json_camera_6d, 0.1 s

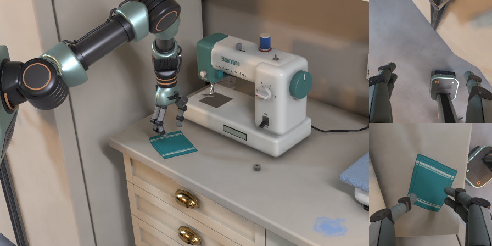R -42 13 1891, 6 87 50, -70 39 -59, 53, tips 0 -36 145, 12 34 146, -12 34 146. L -773 -13 2113, 6 87 50, 100 -6 -3, 126, tips 0 75 145, 12 -74 147, -12 -74 147. Camera 1015, -7 -86 -50
{"right": {"position": [-0.042, 0.013, 1.891], "rotation": [0.708, 0.313, -0.633, -0.704, 0.389, -0.594], "gripper": 0.053, "thumb": [0.000, -0.036, 0.145], "index": [0.012, 0.034, 0.146], "middle": [-0.012, 0.034, 0.146]}, "left": {"position": [-0.773, -0.013, 2.113], "rotation": [-0.003, -0.497, 0.868, 0.998, -0.057, -0.029], "gripper": 0.126, "thumb": [0.000, 0.075, 0.145], "index": [0.012, -0.074, 0.147], "middle": [-0.012, -0.074, 0.147]}}

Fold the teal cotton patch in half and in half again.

{"right": {"position": [-0.042, 0.015, 1.894], "rotation": [0.696, 0.319, -0.644, -0.716, 0.382, -0.584], "gripper": 0.054, "thumb": [0.000, -0.036, 0.145], "index": [0.012, 0.035, 0.146], "middle": [-0.012, 0.035, 0.146]}, "left": {"position": [-0.772, -0.012, 2.114], "rotation": [-0.003, -0.498, 0.867, 0.998, -0.057, -0.030], "gripper": 0.126, "thumb": [0.000, 0.075, 0.145], "index": [0.012, -0.074, 0.147], "middle": [-0.012, -0.074, 0.147]}}
